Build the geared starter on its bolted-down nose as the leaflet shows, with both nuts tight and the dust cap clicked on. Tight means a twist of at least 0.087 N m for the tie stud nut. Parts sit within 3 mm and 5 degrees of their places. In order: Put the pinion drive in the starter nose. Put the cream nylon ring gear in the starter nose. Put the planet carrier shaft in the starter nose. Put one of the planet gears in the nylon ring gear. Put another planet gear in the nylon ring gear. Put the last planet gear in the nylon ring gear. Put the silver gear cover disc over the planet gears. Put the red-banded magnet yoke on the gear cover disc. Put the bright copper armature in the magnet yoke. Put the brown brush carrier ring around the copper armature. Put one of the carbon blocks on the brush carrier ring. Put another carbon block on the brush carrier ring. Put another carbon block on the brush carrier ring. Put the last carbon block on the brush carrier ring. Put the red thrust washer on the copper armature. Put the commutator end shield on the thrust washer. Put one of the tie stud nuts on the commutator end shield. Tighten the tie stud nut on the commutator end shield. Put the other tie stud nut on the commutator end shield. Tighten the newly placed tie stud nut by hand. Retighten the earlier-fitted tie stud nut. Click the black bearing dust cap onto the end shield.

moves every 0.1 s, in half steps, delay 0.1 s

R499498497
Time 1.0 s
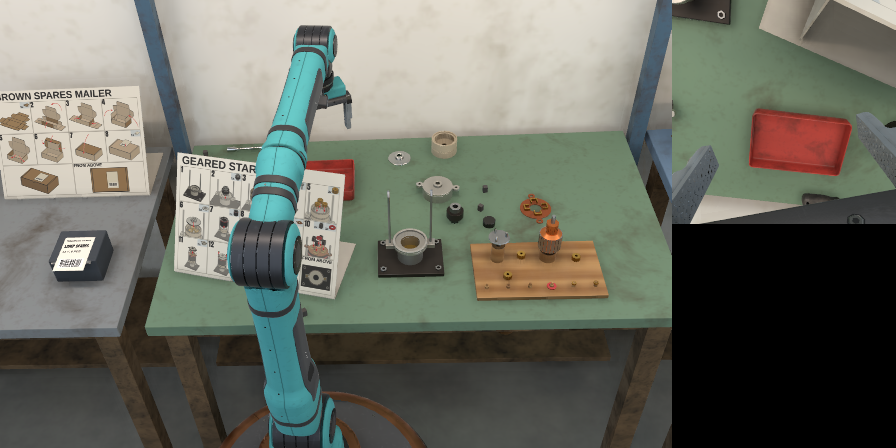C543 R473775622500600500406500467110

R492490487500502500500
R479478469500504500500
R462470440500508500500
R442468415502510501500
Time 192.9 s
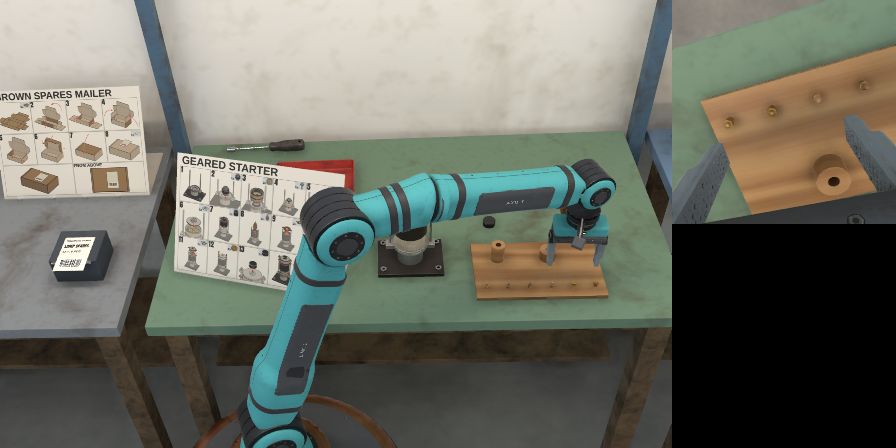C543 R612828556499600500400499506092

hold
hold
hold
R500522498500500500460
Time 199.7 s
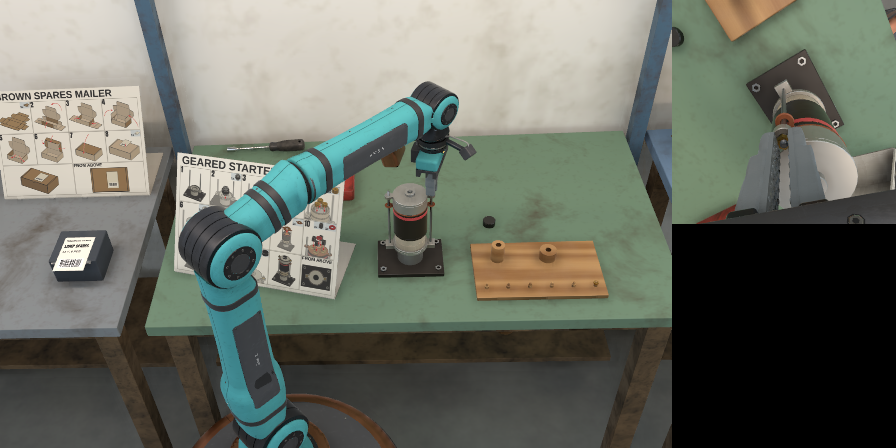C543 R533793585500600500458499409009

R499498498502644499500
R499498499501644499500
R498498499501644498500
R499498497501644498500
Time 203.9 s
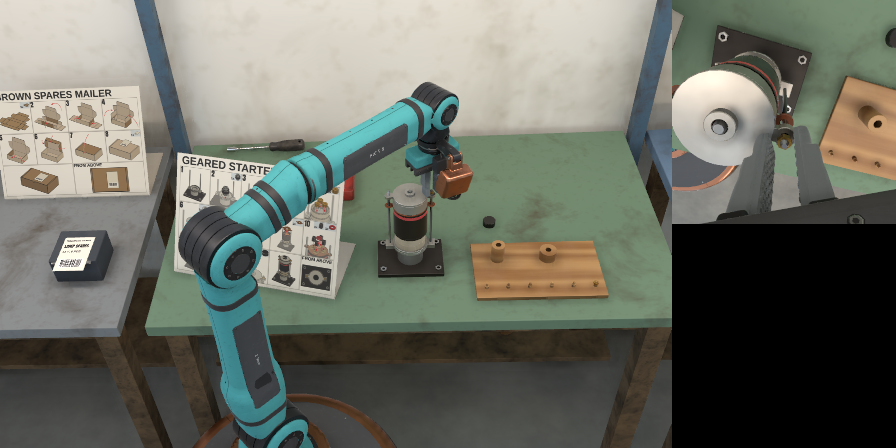C543 R533793585499600500578501562017

R500496497501360498500
R499496498500360500500
R499498498500360500500
R499498496500360500500
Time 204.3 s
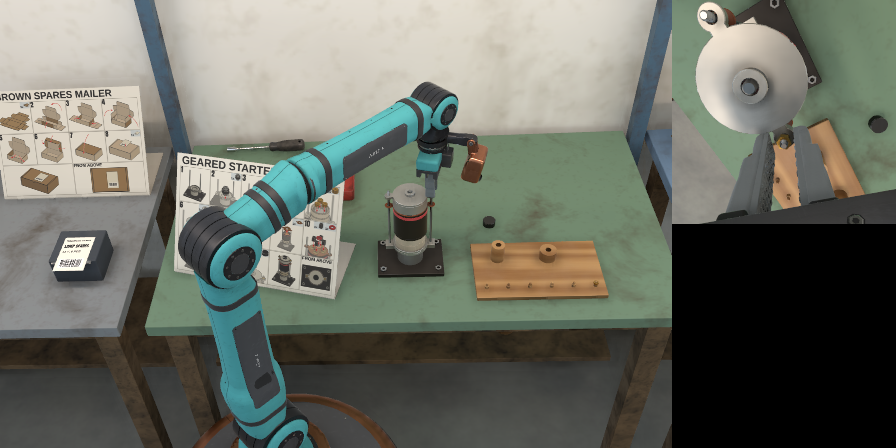C543 R533793585500600500519500598017

R498498496500360500500
R498496498502360500500
R499498497502360501500
R499498497502360501500
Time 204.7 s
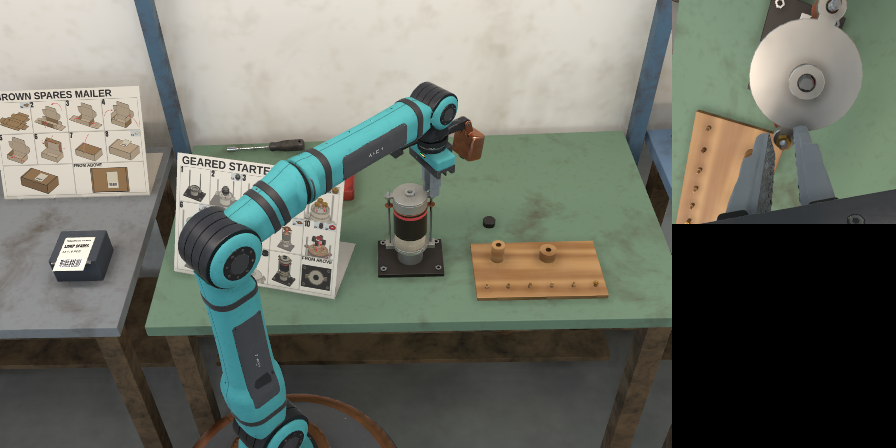C543 R533793585500600500442500582017

R500498497500360500500
R499498498500360500500
R499498498500360500500
R499498496500362500500
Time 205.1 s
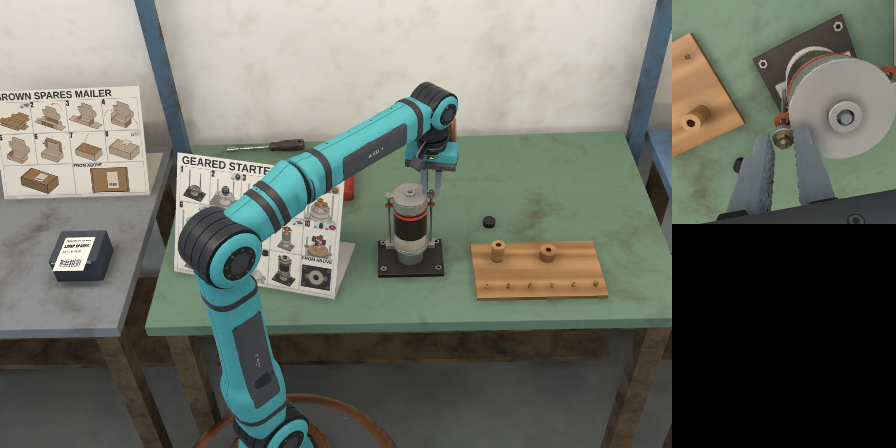C543 R533793585500600500401500515017

R498496496500362500500
R498496498502360500500
R499496497502360501500
R499498497500360500500
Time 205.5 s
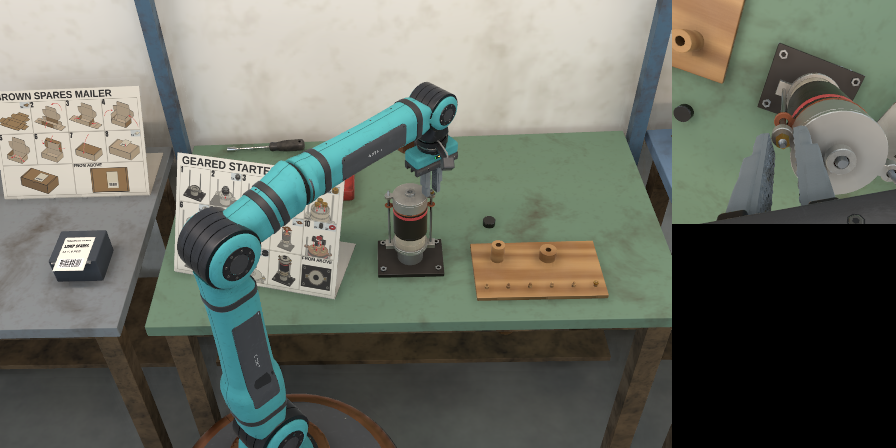C543 R533793585500600500427500431017

R500498497500360500500
R499498498498384501500
R499498498498426501500
hold
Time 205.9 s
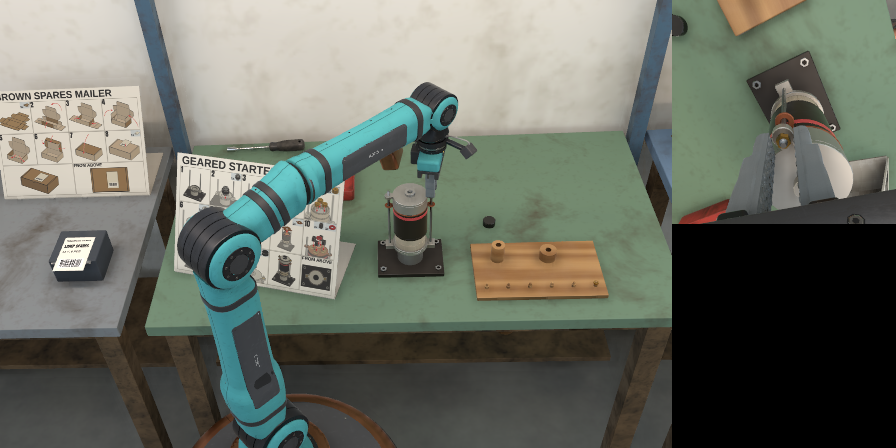C543 R533793585500600500486500401017

R499498496500490500500
hold
hold
R498498498500500500483
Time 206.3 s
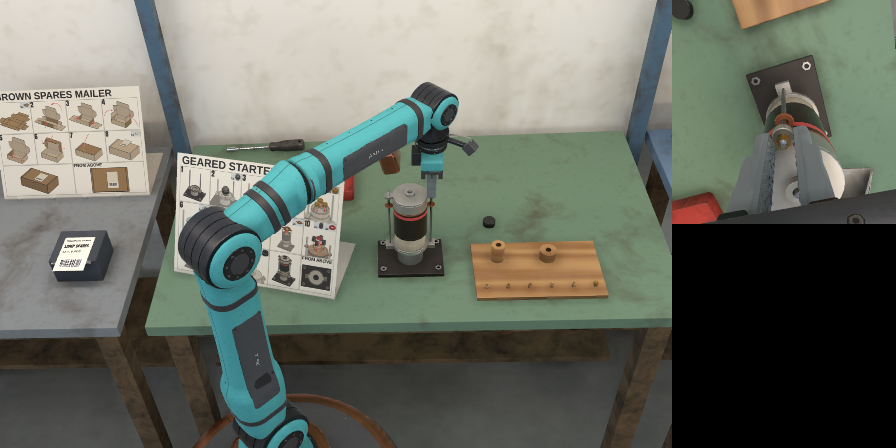C543 R533793585500600500491500400017

hold
hold
hold
R498498498500508500500
R498498498500546500500
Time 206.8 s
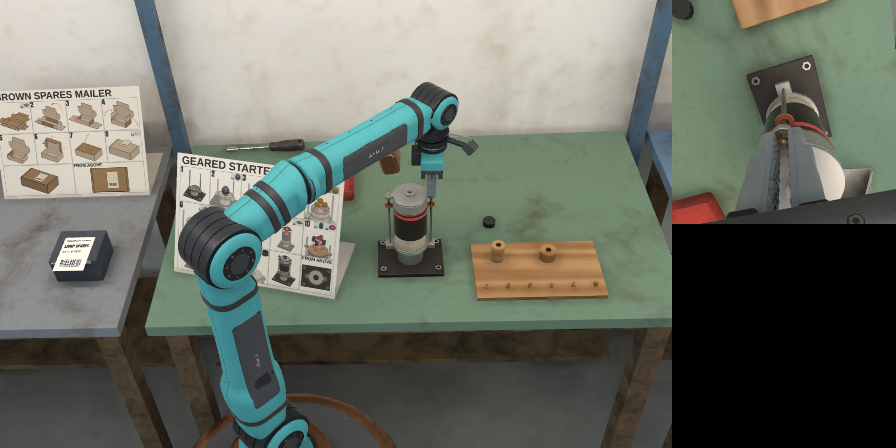C543 R533793585500600500491500400009

R498498498500588500500
R498498498500620500500
R499496496502634499500
R498496496502638499500
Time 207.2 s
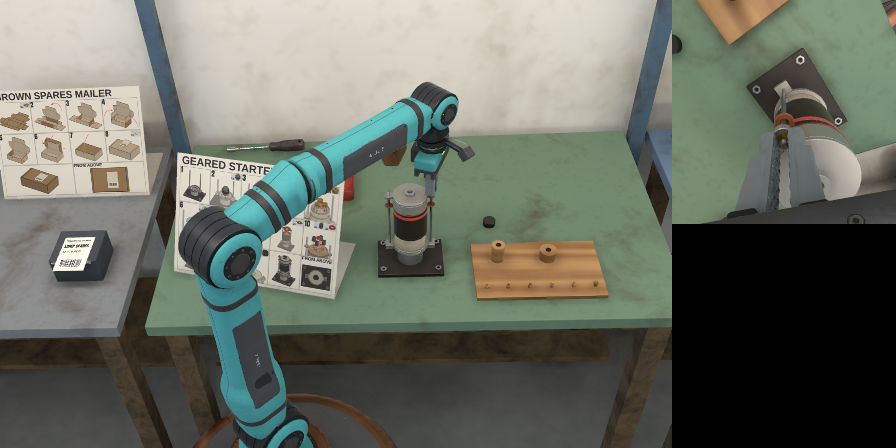C543 R533793585500600500453500412009

R497496497502640499500
R498496496500640500500
R499496497500640500500
R499496498500640500500
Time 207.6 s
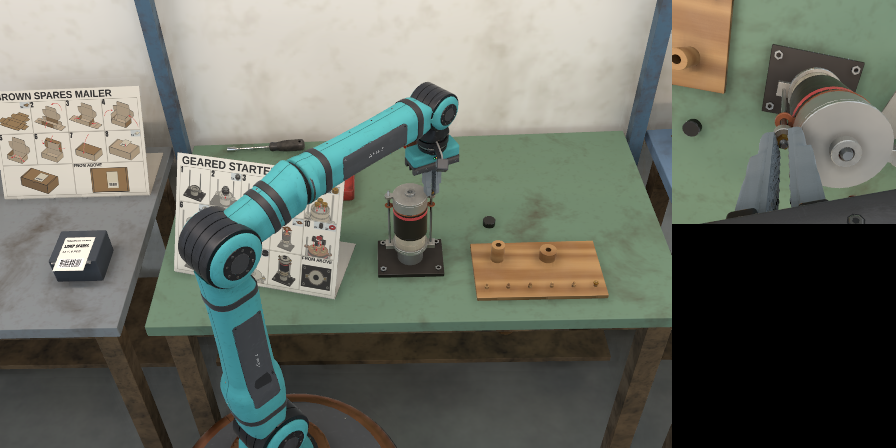C543 R533793585500600500404500472009

R498496498500640498500
R498496496500640498500
R497496497499640498500
R498496497500638500500
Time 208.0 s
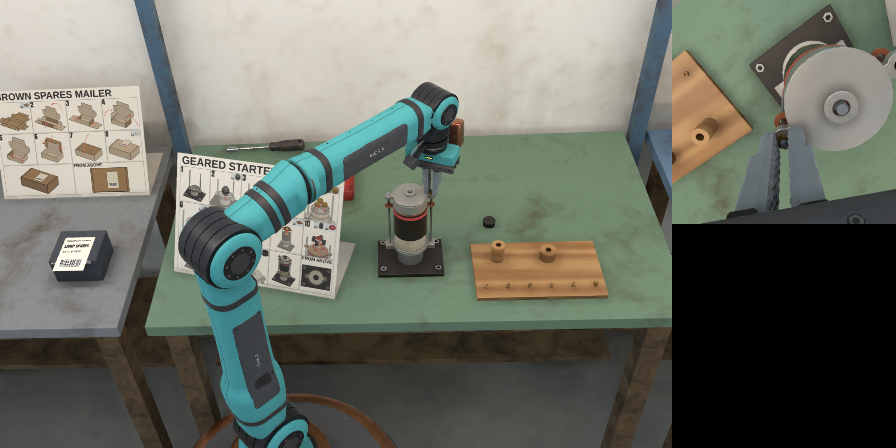C543 R533793585500600500413500550009

R497496497500638500500
R497496498500640500500
R497496496500640500500
R499496498500640500500
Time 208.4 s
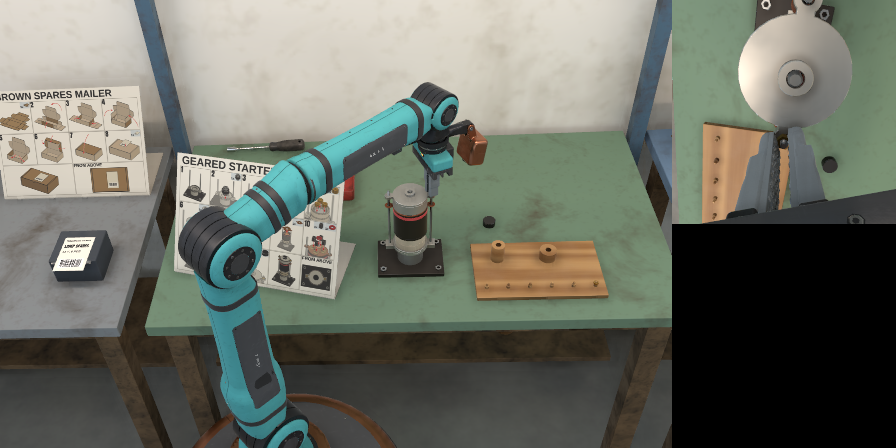C543 R533793585500600500475500597009

R498496498500640500500
R497496496500640500500
R497496497500640500500
R498496497500640500500
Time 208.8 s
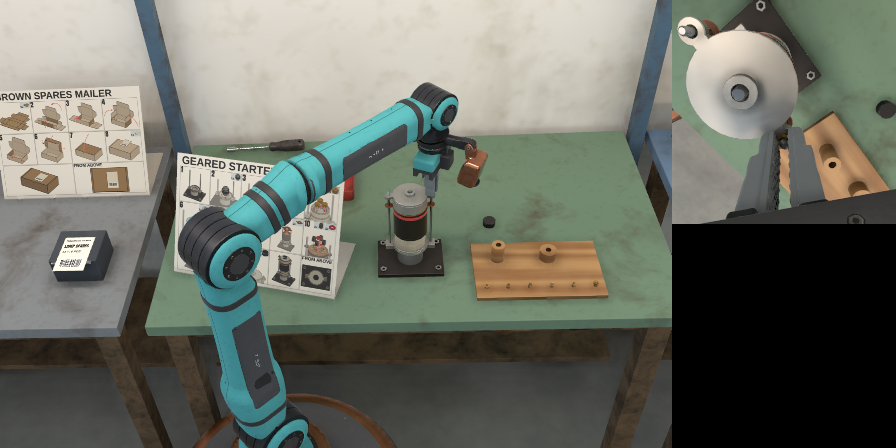C543 R533793585500600500553500585009

R497496497499640501500
R497496498499640502500
R497496497499640502500
R498496498500640500500
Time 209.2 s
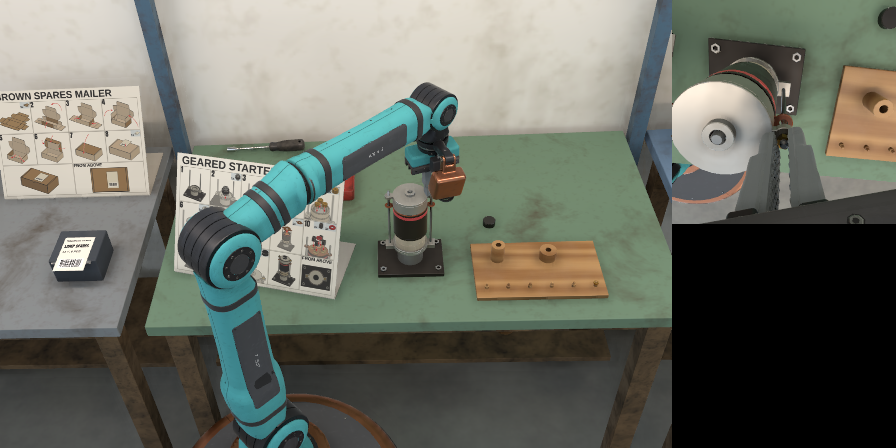C543 R533793585500600500599500511009

R498496498500632500500
R498496498500594500500
R497496499501552502500
hold
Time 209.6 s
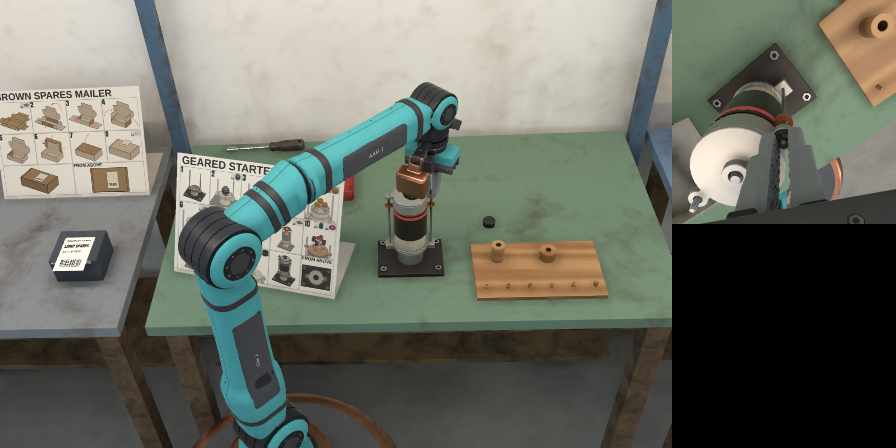C543 R533793585500600499586500449009

hold
hold
R498496497
R499498498500500500500
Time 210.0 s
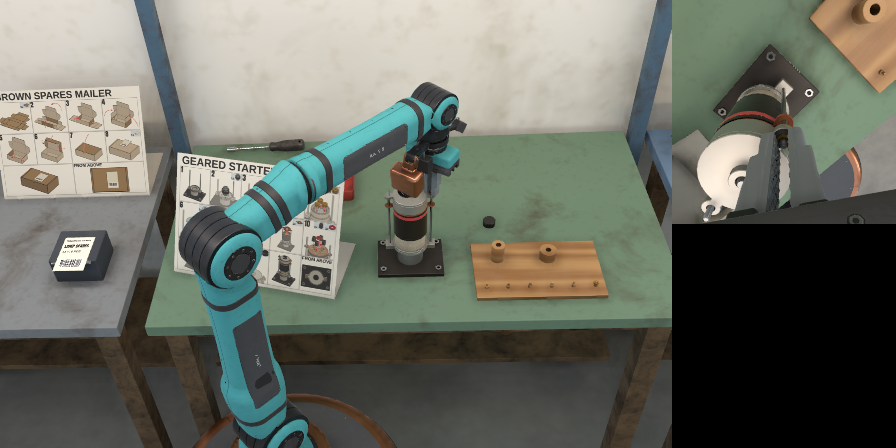C543 R533793585500600499581500441009

hold
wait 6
R499498498500500500510
R499498498500500500508
hold
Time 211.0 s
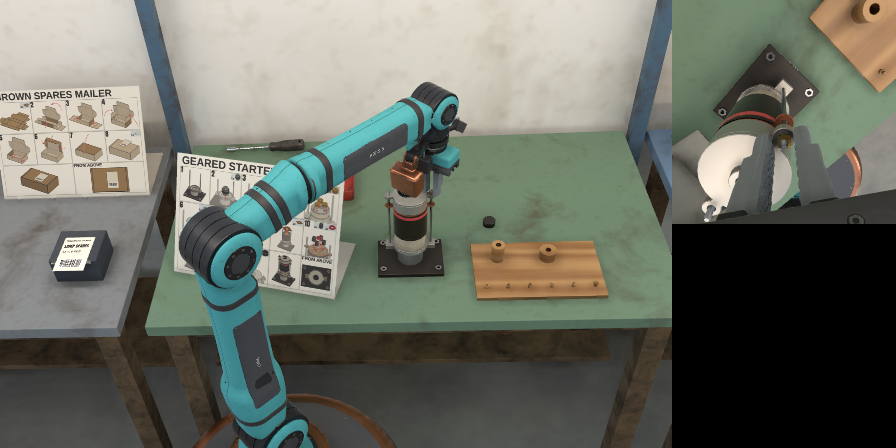C543 R533793585500600499581500441018

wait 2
R498496497502498499500
R498496497502488499500
R498496497502450499500
R498498497500408500500
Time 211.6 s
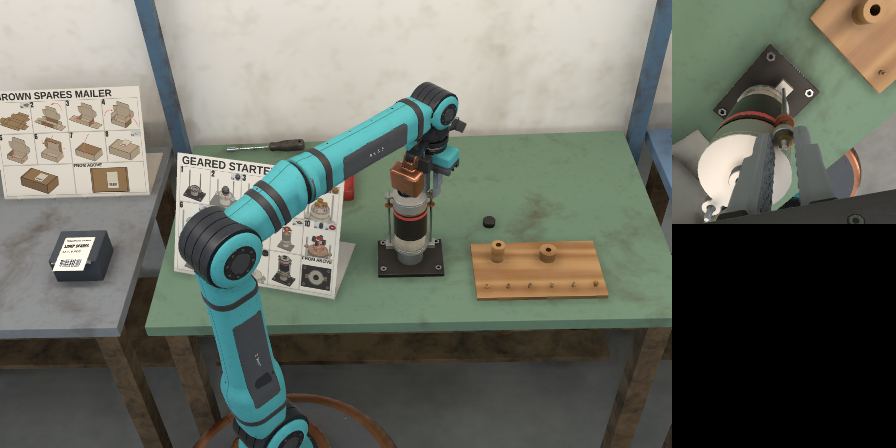C543 R533793585500600500583500445017

R499498498500378500500
R499498498500364500500
R500498498500362500500
R500498496500360500500
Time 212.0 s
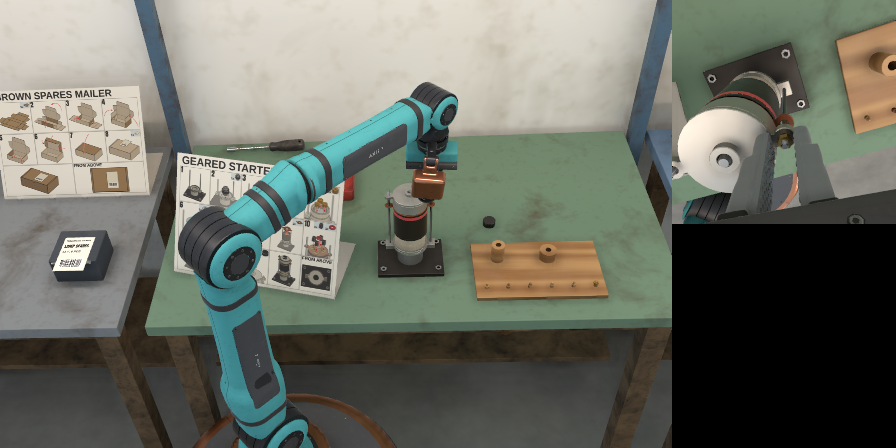C543 R533793585500600500600500499017

R499498496500360500500
R499498497500360500500
R498498499500360500500
R499498499500360500500
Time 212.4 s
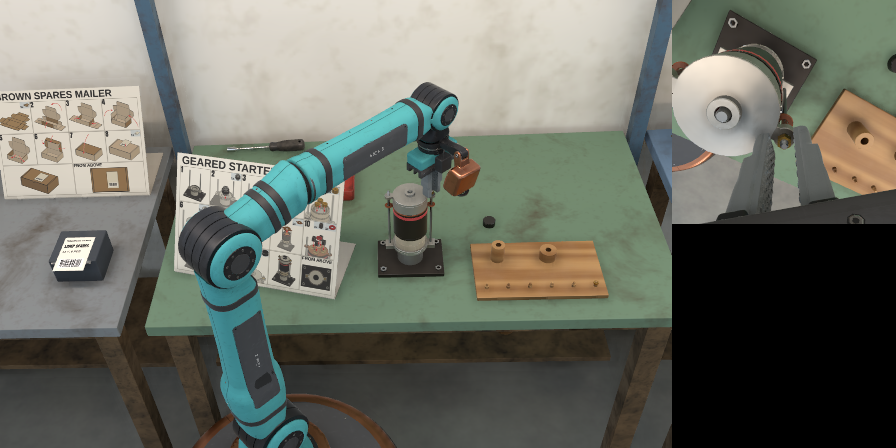C543 R533793585500600499563501578017

R498496497502360499500
R499496496502360499500
R497496496502360500500
R500498498500360500500
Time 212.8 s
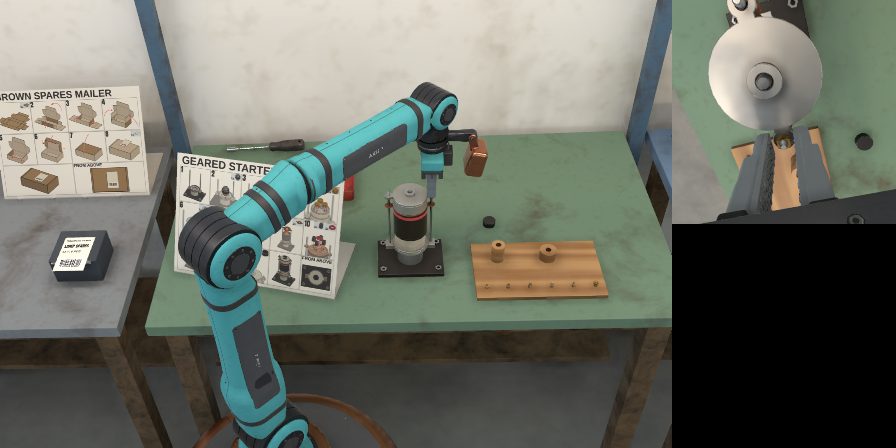C543 R533793585500600500497500600017

R499498498500360500500
R499498497500360500500
R498498496500360500500
R500498497500360500500
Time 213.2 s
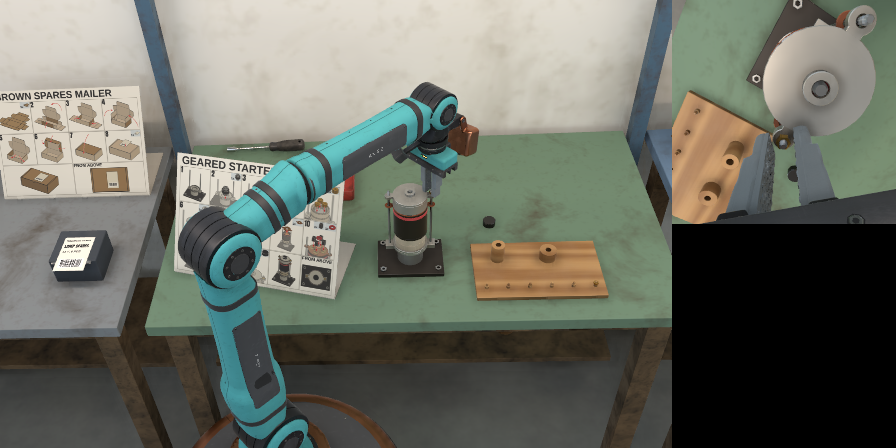C543 R533793585500600500426500567017

R499498498501360502500
R499498498501360502500
R500498498500360500500
R498496496500362500500
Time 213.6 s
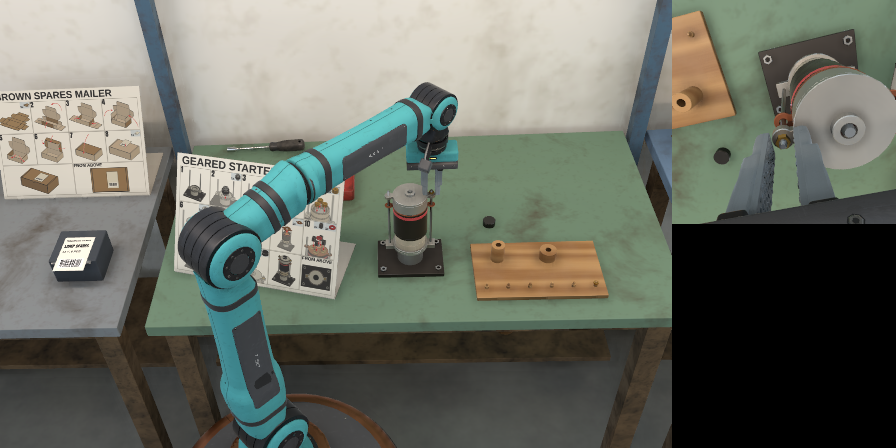C543 R533793585500600500400500493017

R499496498500362500500
R499498497500360500500
R500498497500360500500
R499498498500370500500
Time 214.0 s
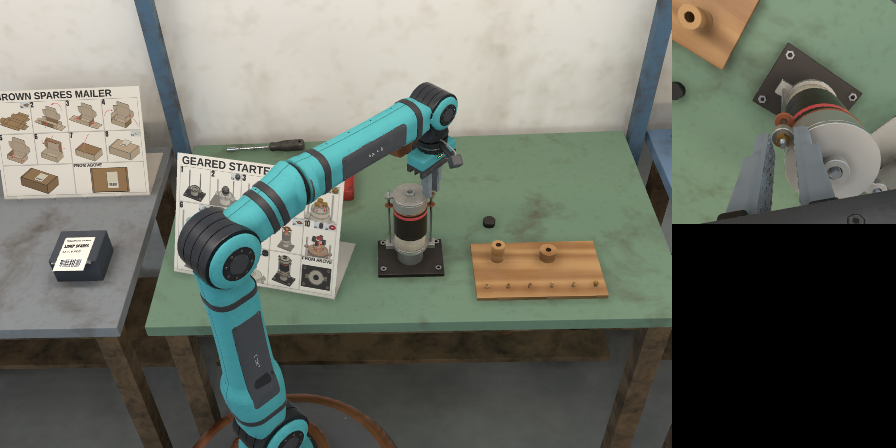C543 R533793585500600500444500417017

R498496496500410500500
R499498498500452500500
hold
hold
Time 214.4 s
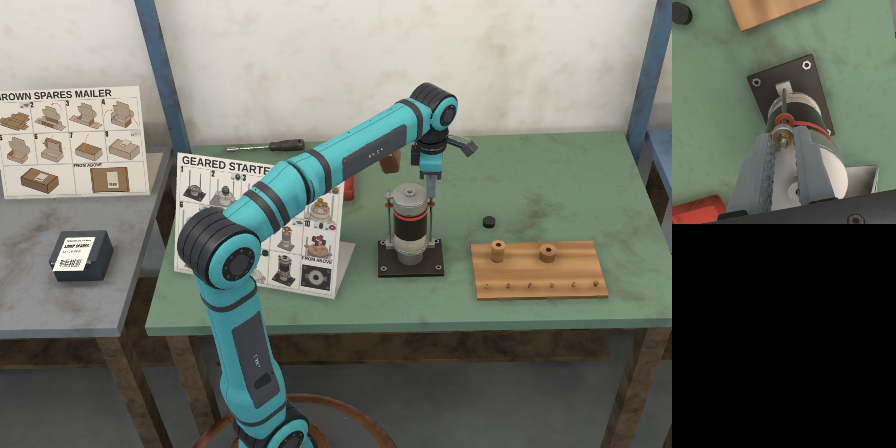C543 R533793585500600500489500401017

hold
R498496496500500500483
hold
hold
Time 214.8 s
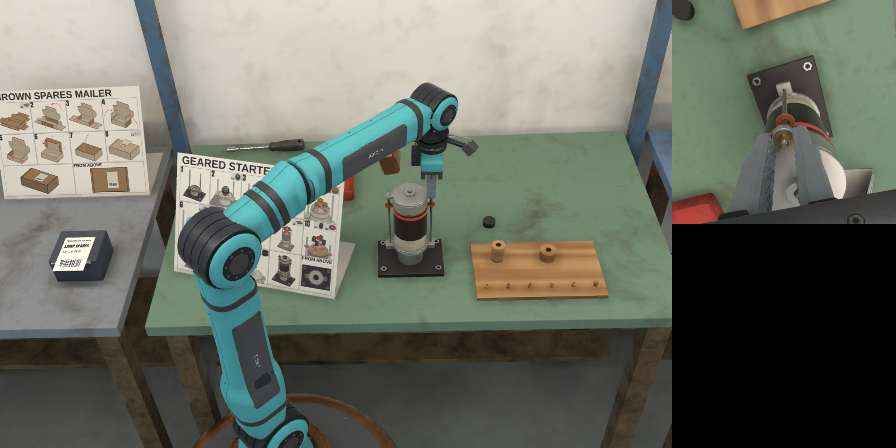C543 R533793585500600500491500400009

hold
hold
R498496498500528500500
R498496498500572500500
R498496498500610500500
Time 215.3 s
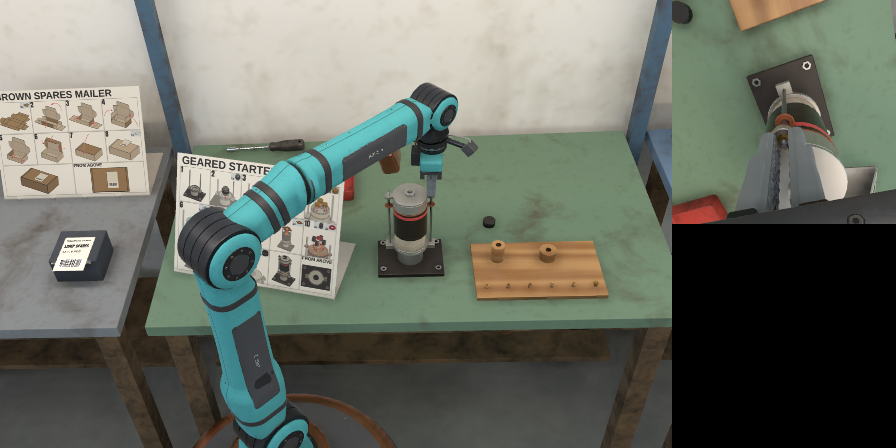C543 R533793585500600500483500401009

R498496499500630500500
R498496496501636502500
R498496497503638501500
R497496497503640500500
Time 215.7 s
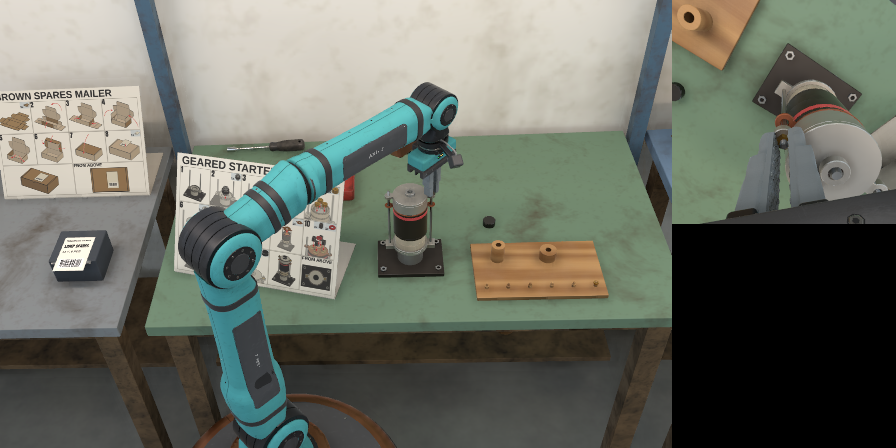C543 R533793585500600500422500438009

R499496497500640500500
R499496497500640500500
R498496498500640500500
R498496498500640500500
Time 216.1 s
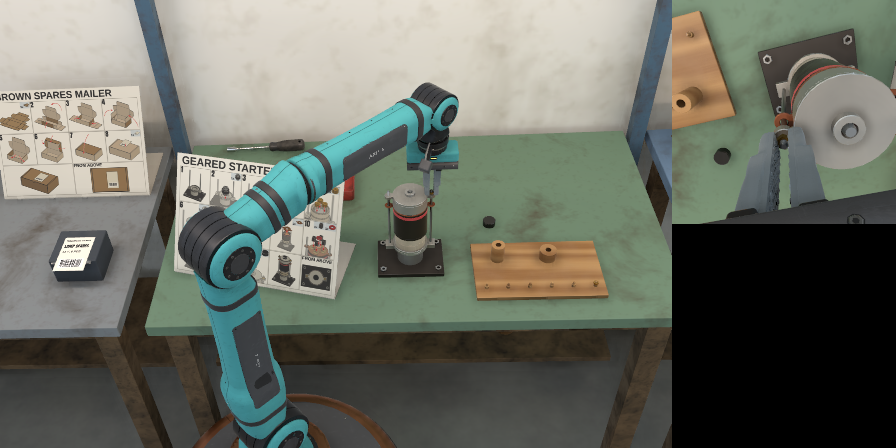C543 R533793585500600500401500513009

R497496497500640500500
R498496496500640500500
R498496497500640500500
R497496497500640500500
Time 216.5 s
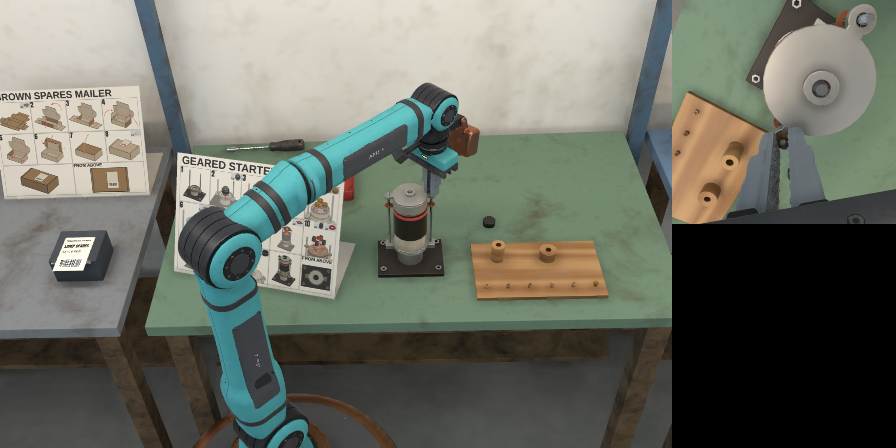C543 R533793585500600500441500581009

R498496496500638500500
R497496497500638500500
R498496498500640500500
R498496498500640500500
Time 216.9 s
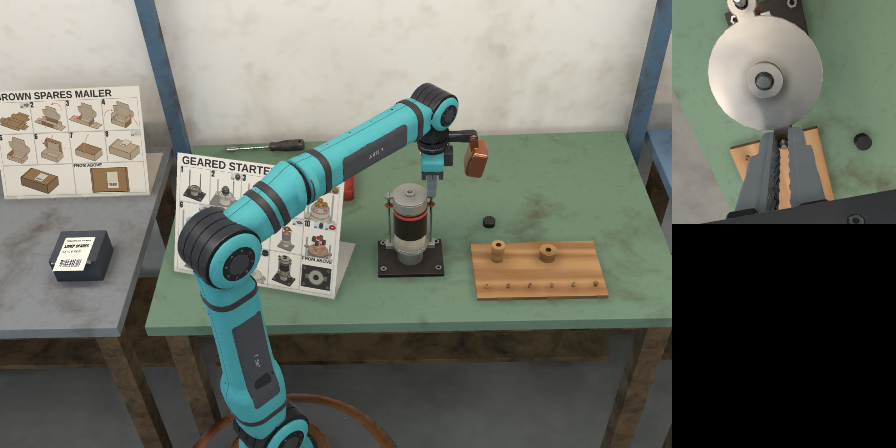C543 R533793585500600500527500596009

R497496497498640501500
R498496496498640501500
R497496497500640500500
R497496497500640500500
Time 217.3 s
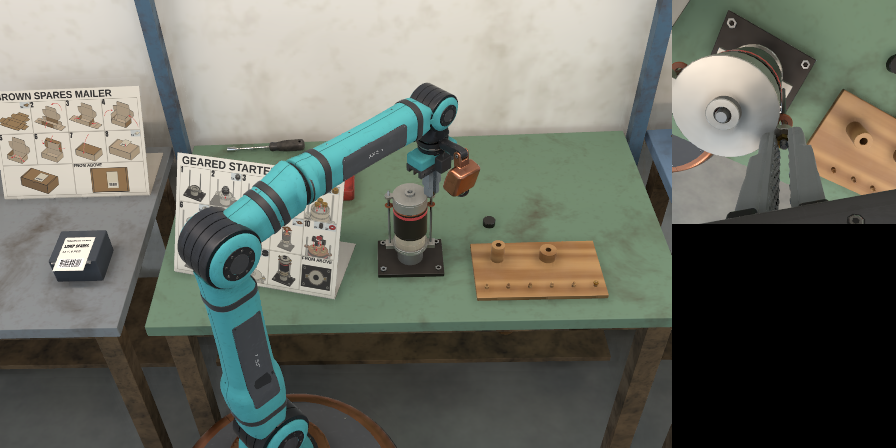C543 R533793585500600500588500547009

R496496498500640500500
R499496498501640502500
R498496498502638502500
R498496498500612502500
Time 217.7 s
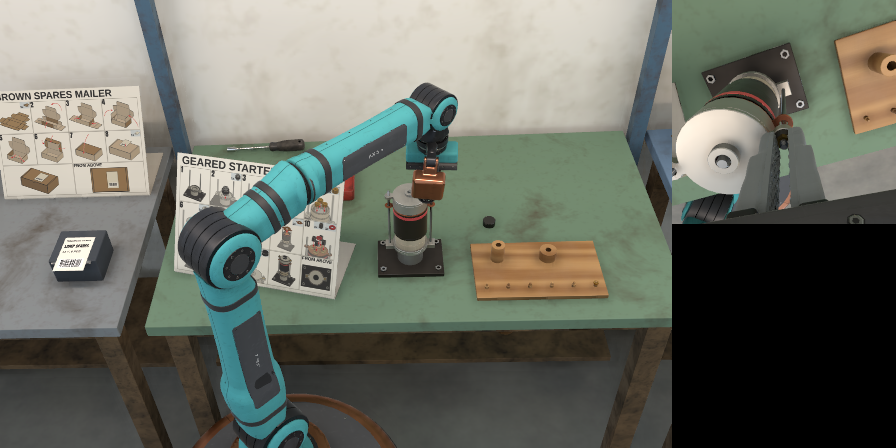C543 R533793585500600500598500479009

R497496499500568500500
hold
hold
hold
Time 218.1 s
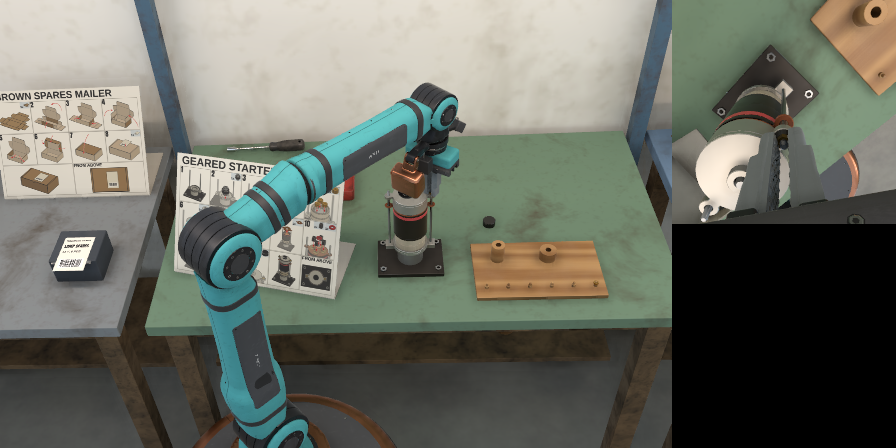C543 R533793585500600500582500443009

hold
R499498498500500500500
hold
hold
hold
R499498498500500500500
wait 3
R499498498500500500510
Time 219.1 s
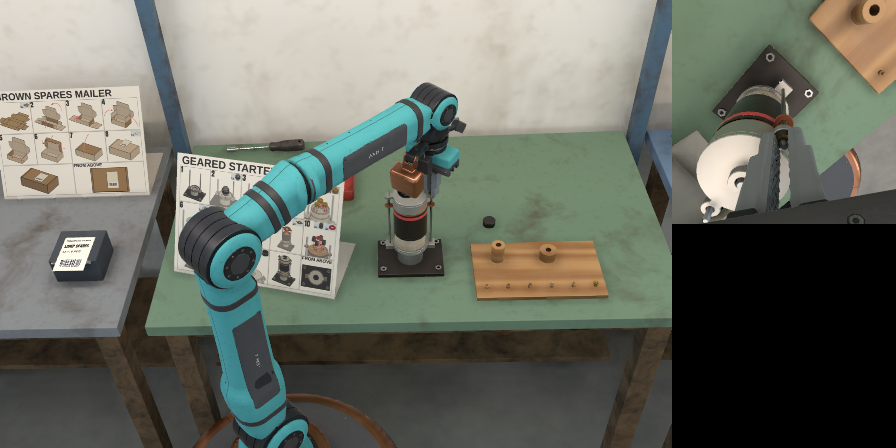C543 R533793585500600499581499442009

R499498498500500500508
hold
hold
R498496497501496502500
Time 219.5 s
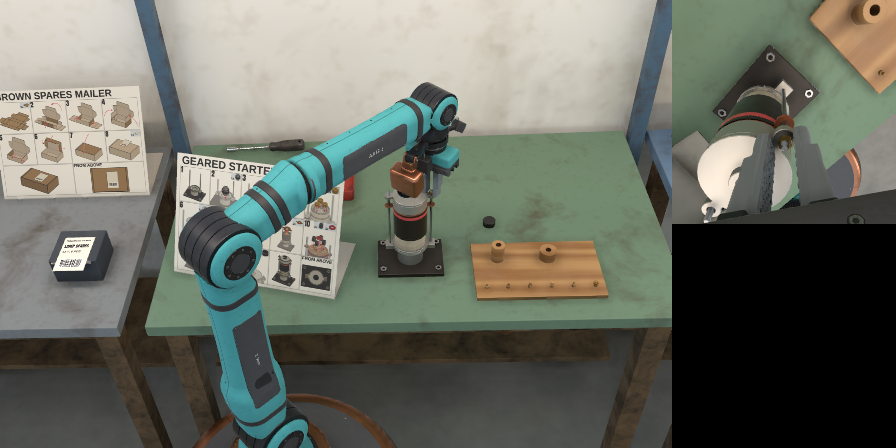C543 R533793585500600499581499442017

R498496497501466502500
R498496497501424502500
R498498497502388499500
R498498496502368499500
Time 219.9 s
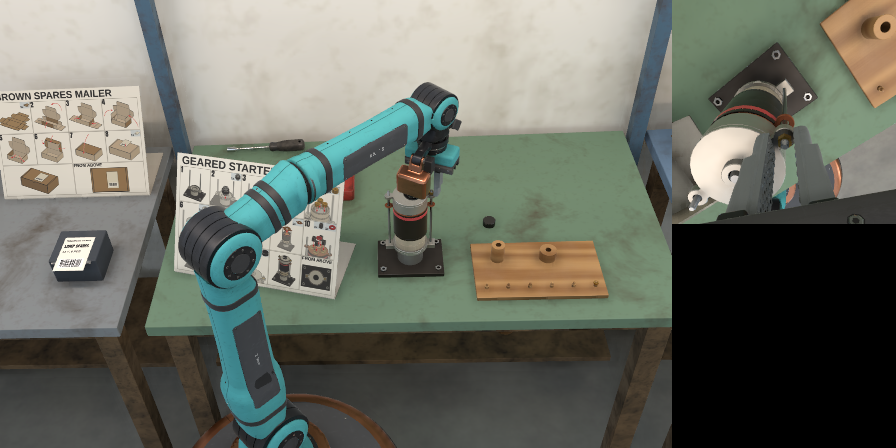C543 R533793585499600500593500463017

R499498496500362500500
R500498498500360500500
R500498498500360500500
R499498497501360498500
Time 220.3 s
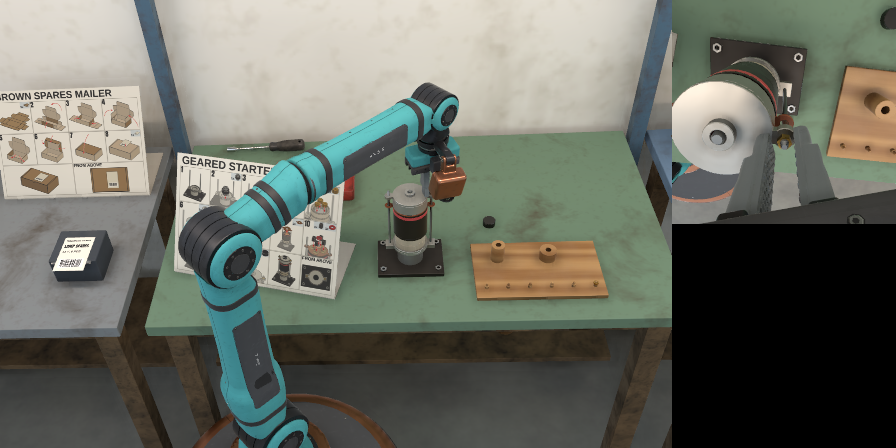C543 R533793585499600500592501540017

R498496496501360498500
R497496497501360498500
R499498498500360500500
R499498498500360500500
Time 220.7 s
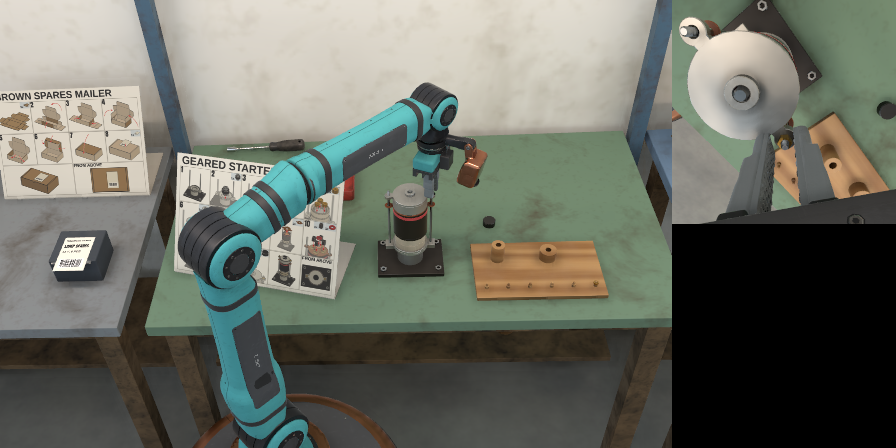C543 R533793585500600500525500597017

R500498498500360500500
R500496496502360500500
R499498496502360500500
R499498497500360500500
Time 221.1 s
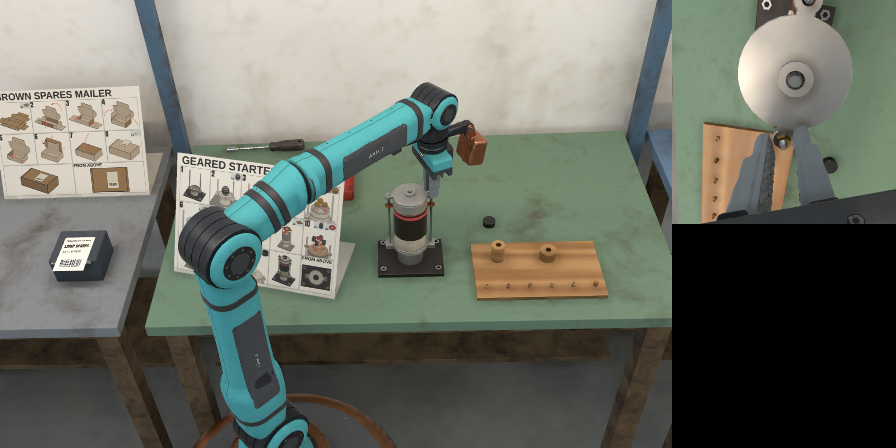C543 R533793585500600500447500585017

R499498497500360500500
R499498499500360500500
R498498497500360500500
R498498496500360500500
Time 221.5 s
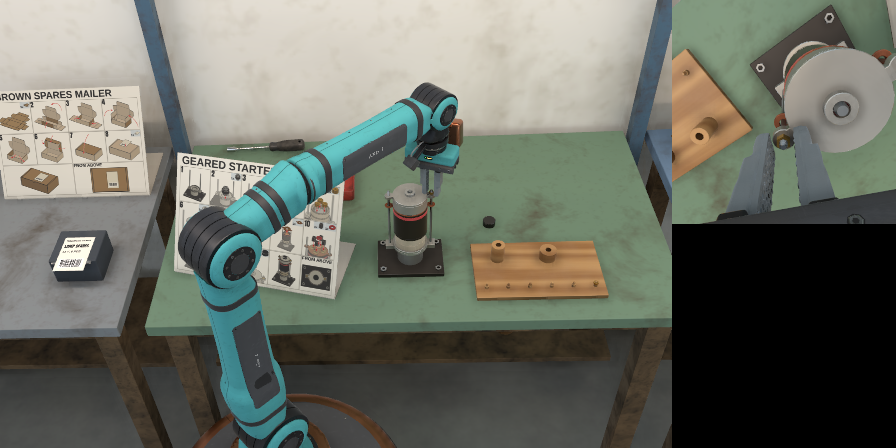C543 R533793585500600500405500530017

R499496496500360502500
R500496498500362502500
R500498498502362500500
R499498497502360501500
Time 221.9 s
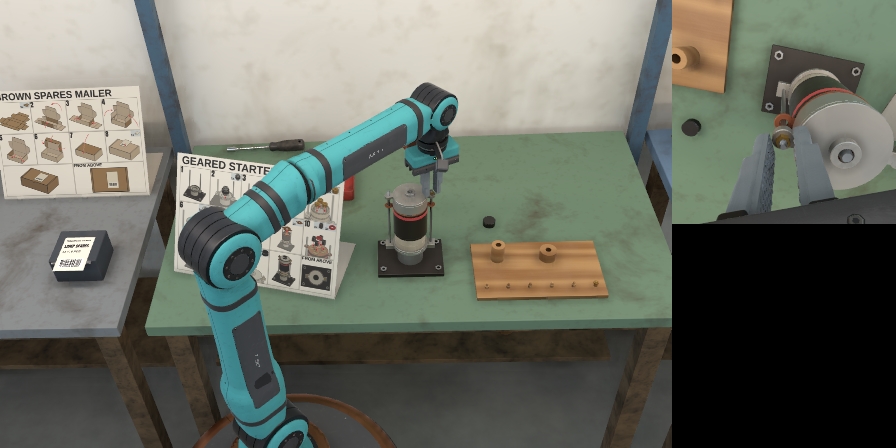C543 R533793585500600500412500452017

R498498496500360500500
R499498499500362500500
R499498498500392500500
R499498498500436500500
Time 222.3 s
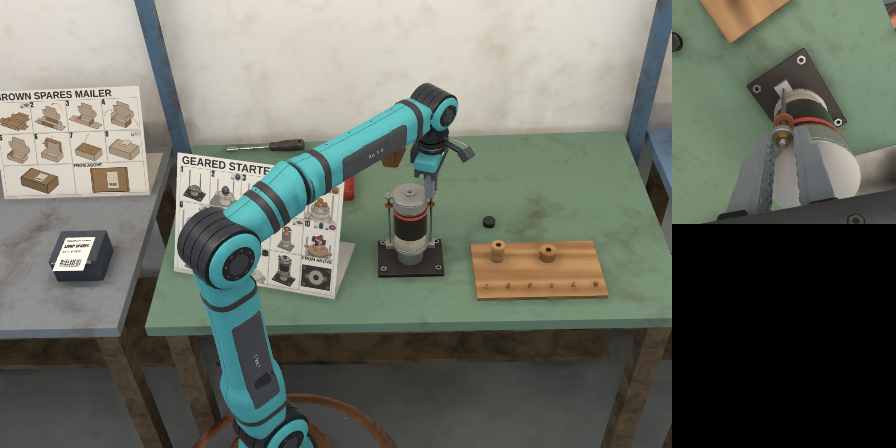C543 R533793585500600500472500404017

hold
hold
hold
hold
